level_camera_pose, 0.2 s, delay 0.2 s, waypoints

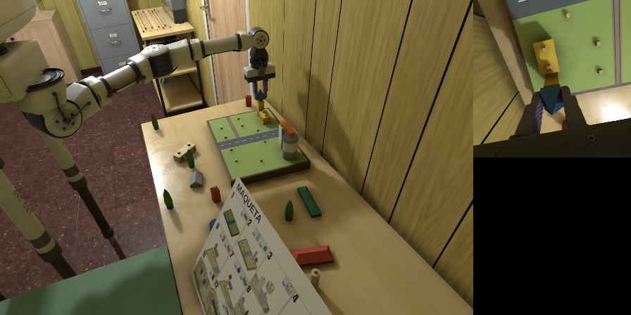R 54 561 1095, 1 100 -2, -96 0 -28, 27. Base. Camera 686, -5 62 78, 100 8 0
R514640524501600498404500472027 B500500500

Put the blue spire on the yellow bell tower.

R513643524501600498404501472000
